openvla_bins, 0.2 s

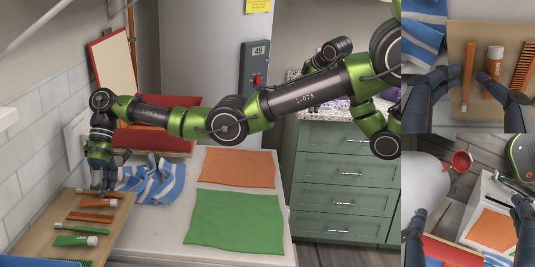R 384 -128 1316, -17 83 53, 31 56 -77, 126, tips 0 -75 146, 12 74 147, -12 74 147. L -265 155 970, -1 91 42, -17 41 -89, 23, tips 0 21 145, 12 -19 146, -12 -19 146. Base. Camera 628, 1 -91 -42

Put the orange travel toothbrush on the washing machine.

128 128 128 128 128 128 255 128 128 128 128 128 128 128 128 128 128 131 130 128 128 128 46 128 128 128 128 128 128 128 128 128 128 128 128
